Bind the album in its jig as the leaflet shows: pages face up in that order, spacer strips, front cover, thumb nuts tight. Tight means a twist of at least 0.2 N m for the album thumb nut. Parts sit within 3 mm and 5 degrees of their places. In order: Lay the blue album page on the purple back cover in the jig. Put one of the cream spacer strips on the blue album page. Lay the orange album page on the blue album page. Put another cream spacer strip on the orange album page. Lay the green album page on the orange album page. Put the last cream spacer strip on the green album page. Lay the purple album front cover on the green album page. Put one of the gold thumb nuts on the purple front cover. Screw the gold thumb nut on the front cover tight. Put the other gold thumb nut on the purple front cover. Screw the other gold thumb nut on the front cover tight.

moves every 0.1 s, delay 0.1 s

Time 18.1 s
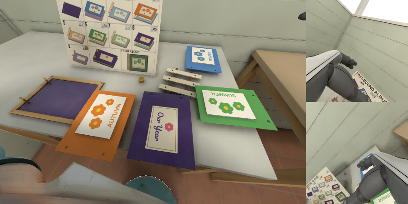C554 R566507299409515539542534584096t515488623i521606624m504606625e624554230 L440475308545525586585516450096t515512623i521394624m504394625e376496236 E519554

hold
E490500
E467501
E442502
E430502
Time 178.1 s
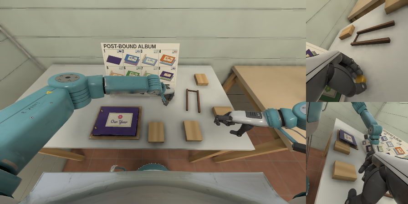C554 R574605291476597494415482550030t516516607i516577608m507544574e634524231 L520627344500600500428500430017t516469624i524436625m507436625e436559304 E500554

Li499509498
hold
hold
R490501502499502500500 L500493500e499493502
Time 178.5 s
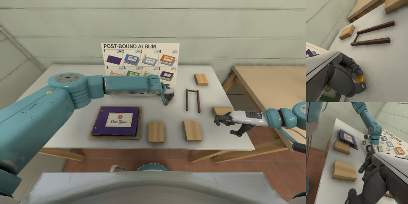C554 R574605291476597494415482550030t516516607i516577608m507544574e634524231 L520627344500600500428500430017t515469624i524437625m506436625e436559304 E500554

R478501504497503500500 L500485500e498488503
R466502506496503501500 L500474501e496484504
R458502507496504501500 L497466500500499500500e492481504
R453502508495505501500 L482469496500493500500e478483502
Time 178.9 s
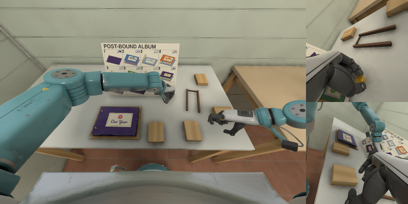C554 R564606292476596491417484554030t516516607i516577608m507544574e635533237 L520619344500600500428500430016t515469624i525438625m506436625e434553305 E500554

R453502509495505501500e494569515 L465478492500487500500e465489498
R453502511496506500500 L454490489499484500500e459495494
R452501511496506500500 L451496489499482500500e460499491
R453502510495506501500 L451500489499482500500e461501489
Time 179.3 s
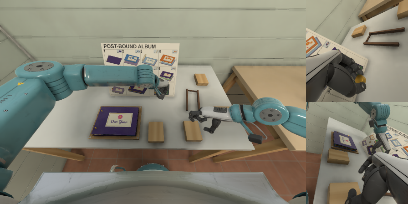C554 R543607296474595486422488561030t516516607i516577608m507544574e629562245 L505611341500600500443500418016t515469624i525438625m506436625e418550303 E500554

R453502510495505501500 L451501489500482500500e464501487
R453502509496505501500 L451502489500482501500
R452502509496505501500 L451502488499482501500
R452503508496505501500 L451501488499482500500
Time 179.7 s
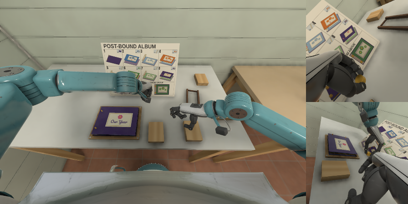C554 R523608300471594481427491567030t516516607i516577608m507544574e614581258 L485611336500600501466501406016t515469624i525438625m506436625e403551296 E500554

R453503509496505502500 L451501489500482500500
R453502509496505502500 L451501489500482501500e470497479
R453502509495505502500 L452501489499482501500e471496478
R453502509495505502500 L452501489499482500500e472496476
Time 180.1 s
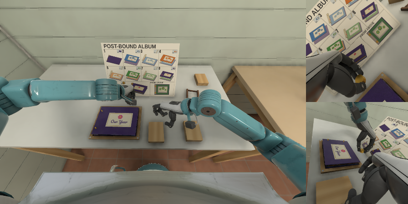C554 R505609303468592477431494572030t516516607i516577608m507544574e600590267 L466611332500600501489501401016t515469624i525438625m506436625e393551289 E500554

R453503509496505502500 L451501488500482500500e473498473
R453502508496505502500 L452500488500482501500e475496473
R453502508496505502500 L453501489499482501500e478495474
R457502508497505502500 L457502491499484501500
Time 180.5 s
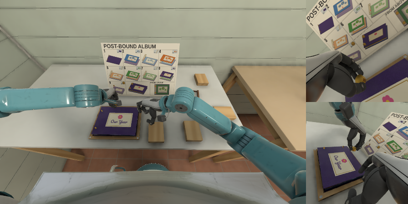C554 R485610307464589473437498577030t516516607i516577608m507544574e580595274 L446611327501600500516500401016t515469624i525438625m506436625e381550278 E500554

R462502507497505502500 L462505492500486500500
R471501506498504502500 L473508494500490500500
R480501504 L484511496500494500500
R490501502500501501500 L493508498500497501500
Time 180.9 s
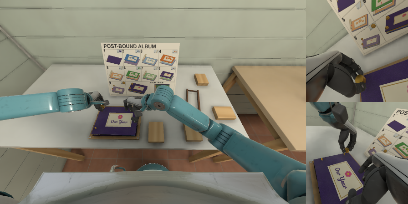C554 R469610310460587471442500581030t516516607i516577608m507544574e565596278 L430613323501600500535500406016t515469624i525438625m506436625e374549268 E500554

hold
Lt502488496i498508497m500506498
R500500500
hold
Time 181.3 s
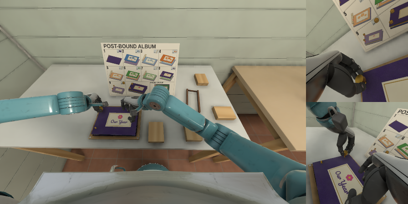C554 R466610310459587471442500582030t516516607i516577608m507544574e562597278 L428615323500600500538500407016t515469624i524438625m506436625e374549267 E500554

hold
hold
R501500501
hold
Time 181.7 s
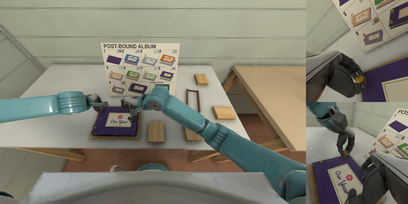C554 R466611310459587471442500582030t516516607i516577608m507544574e563597278 L428615323500600500538500407017t516469623i524438625m506437624e374549268 E500554

hold
hold
R500511500 L500501500
R500521500
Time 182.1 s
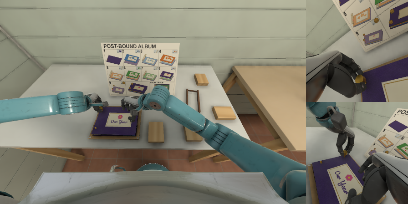C554 R466611310459586471442500582030t516516607i516577608m507544574e563596278 L428615323500600500538500407017t516469623i524438625m506437624e374549268 E500554

R500525499 L500502501
R500523500
R500518500 L500501500
R500512500 L500501500
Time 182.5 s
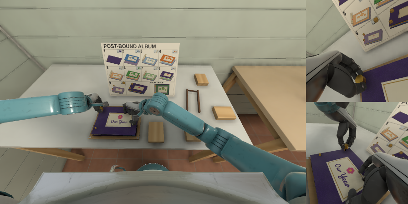C554 R466621310459586471442500582030t516516607i516577608m507544574e564599274 L428616323500600500538500407017t516469623i524438625m506437624e374550268 E500554

R500509500
R500507500
R501504500 Lt500487497
hold
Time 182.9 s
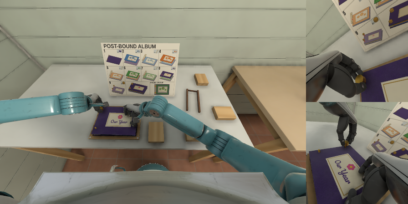C554 R466624310459586471442500582029t516516607i516577608m507544574e564600273 L428616323500600500538500407017t516469624i524438625m506437624e374550268 E500554

R500502500
Rt499500500
hold
Rt499500499 L500501500
hold
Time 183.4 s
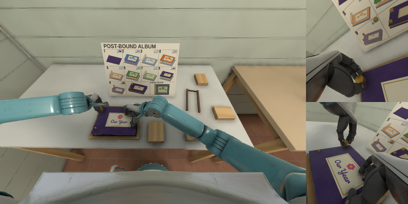C554 R466624310459586471442500582029t517516607i516577608m507544574e564600273 L428616323500600500538500407017t515469624i524438625m506437625e374550268 E500554

L500502500
hold
L500502500
L500502500
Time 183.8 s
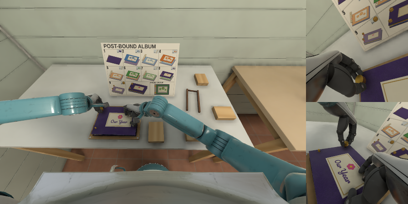C554 R466624310459586471442500582029t516517607i516577607m507544574e564600273 L428617323500600500538500407017t515469624i524438625m506437625e374550268 E500554

L500502500
L500502501
Rt498500500 L500502501
L500502500
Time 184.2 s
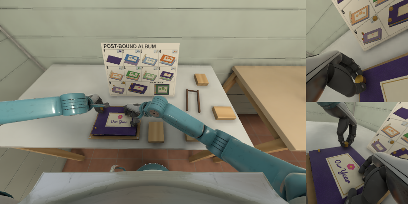C554 R466624310459586471442500582029t516517607i516577607m507544574e564600273 L428618323500600500538500407017t515469624i524438625m506437624e374550268 E500554

L500502500
L500503500
hold
Lt502486496m501505499
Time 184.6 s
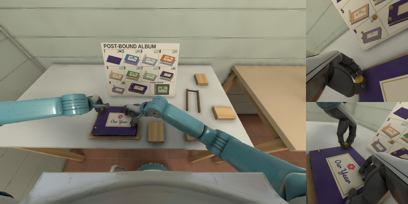C554 R466624310459586471442500582029t516517607i516577608m507544574e564600273 L428619323500600500538500407017t514469624i524438625m506437625e374551268 E500554

hold
hold
L501499500500522500500t503485495i498509497m500507497
Rt499499500 L501500500500544500500
L500500500500551499500t503484495e484481470
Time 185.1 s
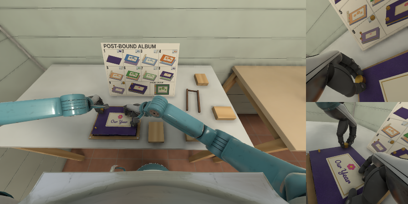C554 R466624310459586471442500582029t516517607i516577608m507544574e564600273 L428619323499600500527500404017t514469624i524438625m507436625e373550265 E500554

L501500499499548499500
Rt500499500 L501499500500543499500
L501499500501538499500
L502499500501534499500
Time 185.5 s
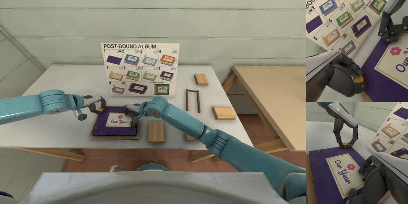C554 R466624310459586471442500582029t516516607i516577608m507544574e564600273 L428619323499600499459499409017t515469624i523438625m507436625e368544256 E500554

L502499501500532500500
L502499501500531500500e504494512
L502500500500533500500
L502499500500536500500
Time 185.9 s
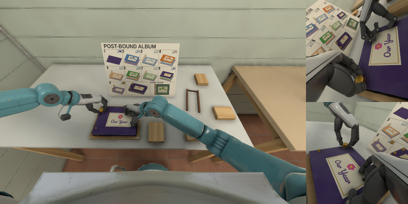C554 R466624310459587471442500582029t516516607i516577608m507544574e564600273 L428619323500600500422500437017t516470624i523438625m507437625e368541258 E500554

L502499500499539499500
L502499500499545499500e515506529
L503499500500551500500
L503499499500555500500e526505540
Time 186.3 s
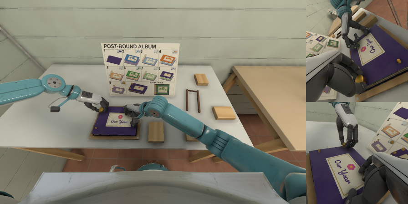C554 R466624310459587471442500582029t516516607i516577608m507544574e564600273 L428619323500600500401500489016t516470624i523438625m507437625e372543267 E500554

Rt499500500 L503499499499555500500t499483494
Rt500501500 L503499499499555501500
Rt500501500 L503499499499555501500e534501535
Rt499500500 L502499499499556501500i499508498m500504499
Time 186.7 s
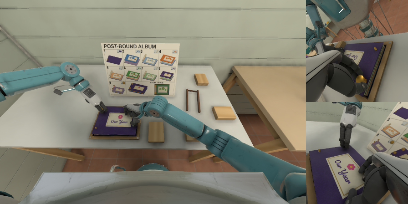C554 R466624310459587471442500582029t516516607i516577608m507544574e564600273 L428619323500600501422500562017t517470624i523438625m507438624e384546282 E500554

Rt500499500 L502498499499556501500
L502498499500555501500e527496522
L502499499500550501500
Rt499500500 L502499499499531501500
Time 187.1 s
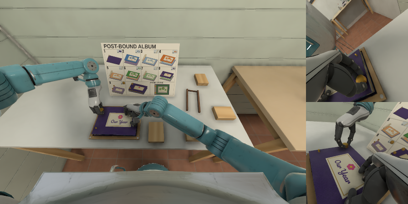C554 R466624310459587471442500582029t516517607i516577607m507544574e564600273 L428619323501600501490499599017t517470624i524438625m507438625e396545293 E500554

L502499499499512501500t497484495i498509497
hold
hold
Ri500501500 L501499500500497501500t498489497i499506498m500503499
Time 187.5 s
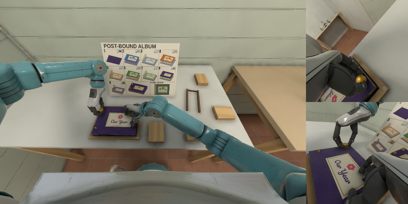C554 R466624310459587471442500582029t516517607i516577607m507544574e564600273 L428619323501600500517500599016t517469624i524438625m507438625e399544295 E500554

L501499501500492501500t500497499i500502499m500501499
L501499501500475501500t500501500i500499500m500499500
Rt499499500 L501499500500459500500t501502500i500499500e485502490
L501499500500450500500t500502500i499499500m500499500
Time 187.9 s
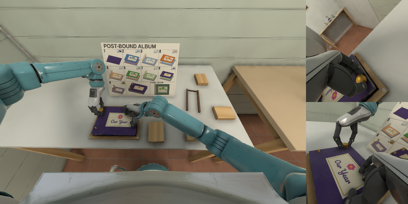C554 R466624310459586471442500582029t516517607i516578607m507544574e564600273 L428619324500600500500500600019t517470624i525436625m507436625e397545294 E500554

L500500500500449500500t500502500i499499500m500498500
L499500500499449500500t500503500i500497500m500496500e471500474
L499500500499449500500m500497500
L499500499500449500500i500497500m500498500
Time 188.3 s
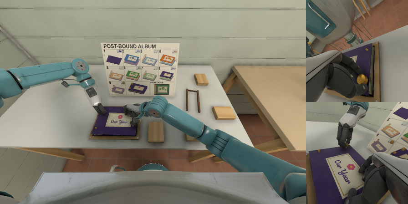C554 R466624310459586471442500582029t516517607i516578607m507544574e564600273 L428619324500600500433500574024t517473624i524434626m507434625e387545286 E500554

L499501499500449500500t499501500i500499500m500499500e470495463
L499500499500449500500
L500500499500450500500
Ri500499500 L500500499501454500500
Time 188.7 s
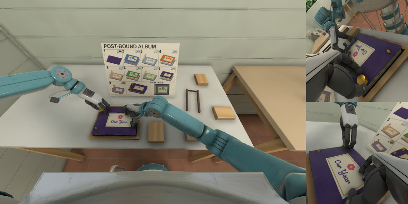C554 R466624310459586471442500582029t516517607i516578607m507544574e564600273 L428619324499600500400499499028t516475624i524431626m507432625e373543268 E500554

L500501499501459500500e487492475
L500501499500463500500t499500500
L500500500500467499500
Rt498499500 L501500499500469499500
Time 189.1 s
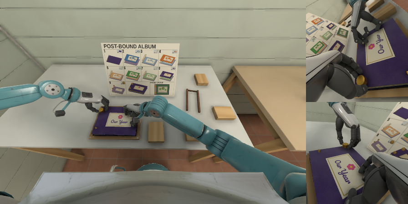C554 R466624310459586471442500582029t516517607i516577607m507544574e564600273 L428619324499600500414499449028t516475624i524431626m507432625e369541261 E500554

L501500499500469499500e496508488
L501500500500468500500
L499500501500466500500e499514494
L500499502501460500500
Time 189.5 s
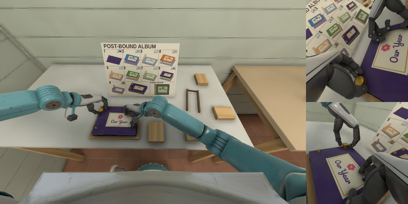C554 R466624310459586471442500582029t516517607i516577607m507544574e564600273 L428619323500600499451499413028t515475624i524431626m507432625e368544256 E500554

L499500501501453501500
Rt499499500 L500499502501449500500
L500500501501450500500
L500500500500465501500
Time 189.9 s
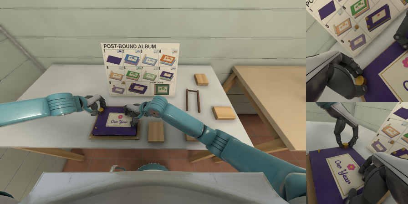C554 R466624310459586471442500582029t516517607i516577607m507544574e564600273 L428619324500600500507500400028t515475624i524431626m507432625e370549261 E500554

L500500500500485501500
hold
hold
hold
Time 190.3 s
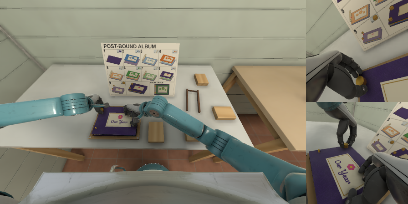C554 R466624310459586471442500582029t516516607i516577607m507544574e564600273 L428619324500600500538500407028t515475624i524431626m507432625e374553267 E500554

hold
L500500499500502500500t500496500i500506500m499505500
Rt500498500 L500500498500505500500
L500500498500510500500i500506500m500505500
L500500499500518500500t500496501i500506500m500505500
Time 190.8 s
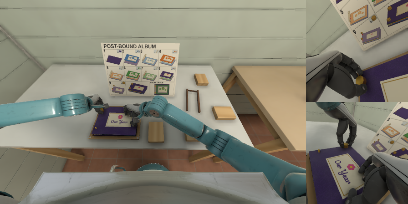C554 R466624310459586471442500582029t516516607i516577607m507544574e564600273 L428619323500600500533500405021t515472624i524436626m506435626e373552265 E500554

Rt499499500 L500501500499532500500t500501500i500502499m500501499
L500501500499544500500t500494498i499504498m500503498
L500500499500546499500t501487496i498506498m500506497
L500500499500543499500t501482495i498508498m500508497
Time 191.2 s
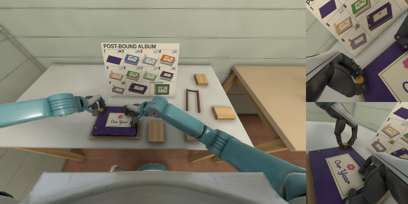C554 R466624310459586471442500582029t516516607i516577607m507544574e564600273 L428619323499600499483499401018t516471624i524438625m506437625e368547256 E500554

L500499500500539499500t501484495i498509497m500508497e497488496
L500499500500535499500t501484495i499510497m500509497
L500499501500533500500
L500499501500533500500
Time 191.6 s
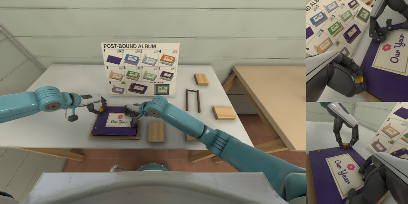C554 R466624310459586471442500582029t516516607i516577607m507544574e564600273 L428619323500600499439499421016t516470624i524439625m507437625e367544255 E500554

L500499500500535500500i498509497
L500499500500539500500e508501519
L501499500500543500500
L501499500500546500500
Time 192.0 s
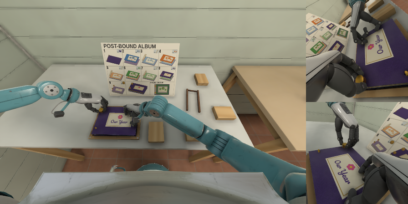C554 R466624310459586471442500582029t516516607i516577607m507544574e564600273 L428619323499600500408499461016t516470624i524439625m507438625e370544261 E500554

Rt498500499 L501499500500550499500
L501499500499552500500e525506538
L501499500499552500500
L501499499500552501500
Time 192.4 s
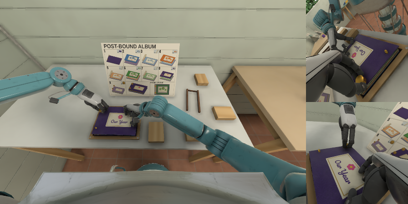C554 R466624310459587471442500582029t516517607i516577607m507544574e564600273 L428619323500600500404500530016t517470624i524439625m507438625e377547274 E500554

L501499499500552501500t499483494i498508497e531501534
L501499499500552501500
Rt499499500 L501499500500552501500
L501499500500553501500e527497522
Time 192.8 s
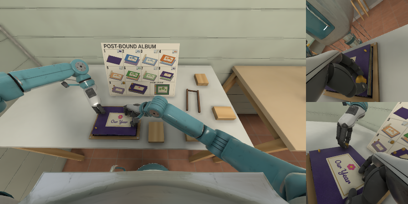C554 R466624310459586471442500582029t516517607i516577607m507544574e564600273 L428619323501600501458500591016t517471624i524440625m507439625e392548289 E500554

L502498499500551501500
L502498499499535502500
L501499499499516501500
L501499500500504501500
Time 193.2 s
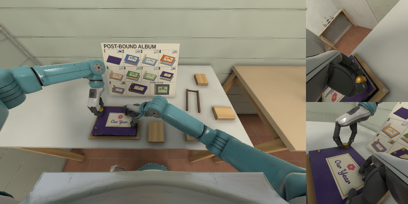C554 R466624310459586471442500582029t516516607i516577607m507544574e564600273 L428619323500600500516500599016t517470624i524439625m507439625e398547294 E500554

hold
hold
L501500500500498500500t498485496i499507498m499506498
L501500501500491500500t499494498i500503499m500502499
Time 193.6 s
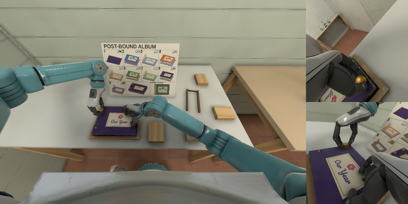C554 R466624310459586471442500582029t516516607i516577607m507544574e564600273 L428619323500600500517500599016t517470624i524439625m507438625e398547294 E500554

L501499501500473501500t500501500i500499500m501500500
L501499501501455501500m500499500e483501488
L501499501500445501500t500502500i499499500m500499500
L500500500500443500500t500502500i499499500m500498500
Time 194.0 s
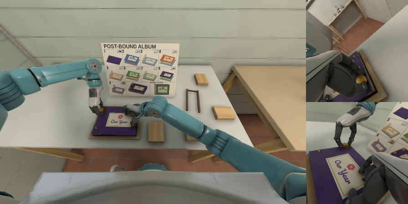C554 R466624310459586471442500582029t516516607i516577607m507544574e564600273 L428619323500600500481500598020t517472624i525436626m507436626e395548292 E500554

L500501500500443500500t500504500i499497499m500497499e467499469
L499500500500443500500
L499500500500444500500
L499500499500444500500t499500500i500498500m500498500e470493460
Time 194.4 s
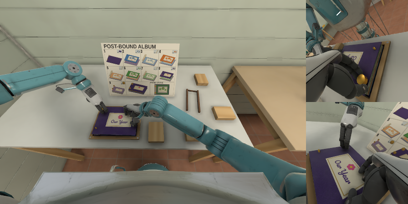C554 R466624310459586471442500582029t516516607i516577607m507544574e564600273 L428619324499600500414499551026t517475624i524434625m507434625e382548280 E500554

L499500499500446500500
Rt500499500 L499501499501448500500
L500501499501455500500
L501500499501462499500
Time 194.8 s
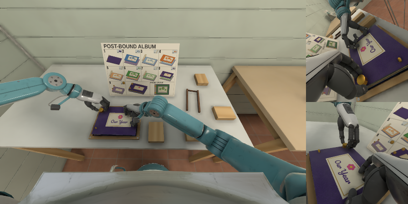C554 R466624310459586471442500582029t516516607i516577607m507544574e564600273 L428619324499600499403499474028t516475624i524432625m507432625e371545264 E500554

L500500499501467499500
Rt499499500 L500500499500468500500
L501500499500468500500
L501501500500467500500e498513491
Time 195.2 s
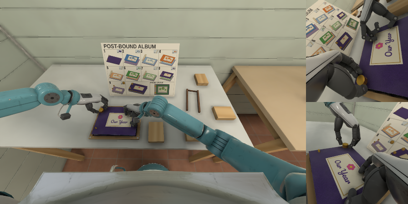C554 R466624310459586471442500582029t516516607i516577607m507544574e564600273 L428619324499600500429499430028t516475624i524432625m507432625e368543257 E500554

L500501500500463500500
L499501500500457500500e504522501
L500498502501453500500
L500499501501448500500
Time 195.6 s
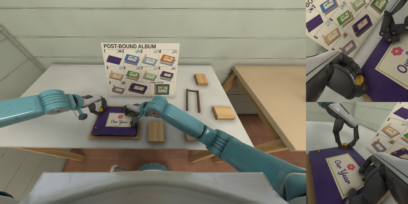C554 R466624310459586471442500582029t516516607i516577607m507544574e564600273 L428619323500600499484499401028t516475624i524432625m507432625e369552256 E500554

L500499502501451501500
L500500501501470501500
hold
Rt498500499
